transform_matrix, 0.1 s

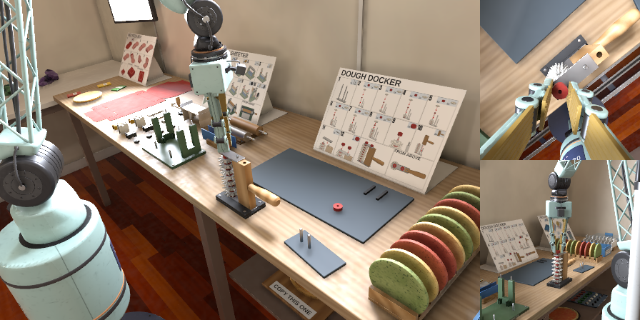R 489 -234 203, 0 0 -100, -75 -66 0, 25. Camera -23 -1017 672, 50 71 -50, 76 -63 -13
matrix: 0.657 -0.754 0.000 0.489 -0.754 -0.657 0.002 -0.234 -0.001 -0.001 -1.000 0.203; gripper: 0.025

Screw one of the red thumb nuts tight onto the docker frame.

matrix: 0.656 -0.754 0.001 0.489 -0.754 -0.656 0.001 -0.234 0.000 -0.002 -1.000 0.199; gripper: 0.015
